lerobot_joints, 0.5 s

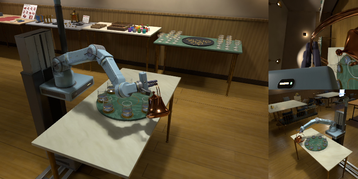R joints 11 63 -21 62 93 96 104, 823 -105 278, 72 69 6, 22 -15 -96, 5. Torso joints 486. Base. Camera 1141 -1176 827, -34 81 -47, 92 39 0
{"j1.pos": 11.4, "j2.pos": 62.6, "j3.pos": -20.9, "j4.pos": 61.7, "j5.pos": 92.7, "j6.pos": 96.0, "j7.pos": 103.7, "grip.pos": 7, "t1.pos": 485.7, "forward.pos": 0.0, "left.pos": 0.0, "turn_left.pos": 0.0}

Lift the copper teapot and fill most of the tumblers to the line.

{"j1.pos": 11.4, "j2.pos": 62.5, "j3.pos": -20.9, "j4.pos": 61.8, "j5.pos": 92.7, "j6.pos": 96.2, "j7.pos": 103.1, "grip.pos": 0, "t1.pos": 486.0, "forward.pos": 0.0, "left.pos": -0.1, "turn_left.pos": 0.0}
